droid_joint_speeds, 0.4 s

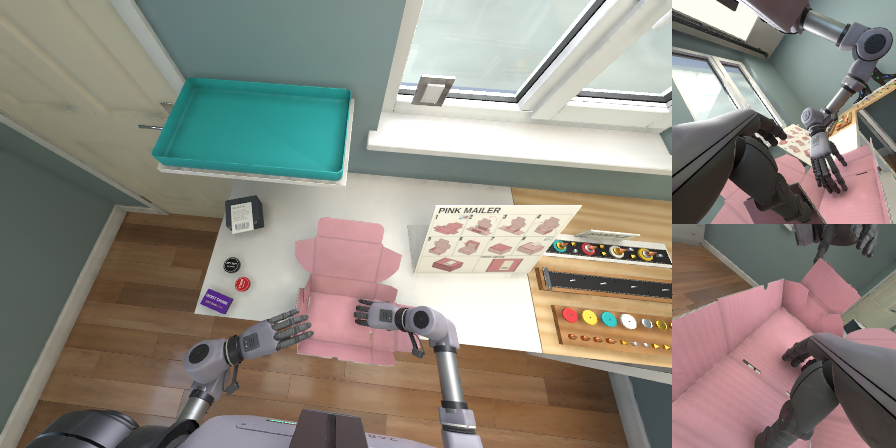R joints -25 11 100 -130 76 80, 213 -126 795, 2 2 -100, -1 100 2, 96, tips 16 -10 122, 26 105 124, 5 107 125, -16 106 122, -40 102 103. L joints -52 15 109 -65 61 55, 154 105 953, 32 -67 -67, -29 60 -74, 89, tips 15 4 125, 25 -99 125, 5 -99 125, -15 -99 122, -38 -95 107. Torso joints 637. Base. Head 7 69. Camera 216 6 1644, 36 4 -93, 12 -99 0

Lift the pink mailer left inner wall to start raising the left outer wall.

[0.00, 0.02, 0.03, 0.01, 0.02, 0.02, 0.00, 0.000, 0.000, 0.000, 0.000, 0.000, 0.000, 0.000, -0.003, 0.000, 0.000, 0.000, 0.000, 0.000, 0.000, 0.000, -0.04, 0.32, -0.50, 0.74, 0.10, -0.61, 0.07, 0.000, 0.003, -0.001, 0.000, 0.000, 0.000, 0.000, 0.000, 0.000, 0.000, 0.000, 0.000, 0.000, 0.000, 0.000, 0.000, 0.000, 0.000, 0.000, 0.00, 0.00]
